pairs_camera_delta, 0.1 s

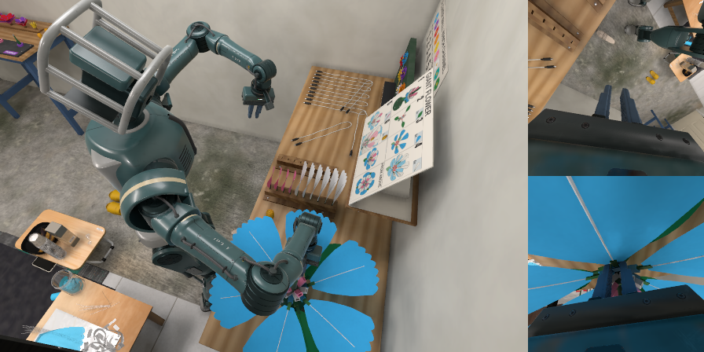R 112 318 970, -10 85 52, 95 24 -21, 16. L -41 -239 1142, -21 51 83, -96 4 -27, 17. Base. Camera 1877, -3 -59 -81

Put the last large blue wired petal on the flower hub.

R: position x=+0 y=-3 z=-3 rotation rx=-0.2 ry=-0.1 rz=+0.1 grip=+8 | L: position x=+0 y=+0 z=+0 | base forward=+0 left=+0 turn_left=+0.0
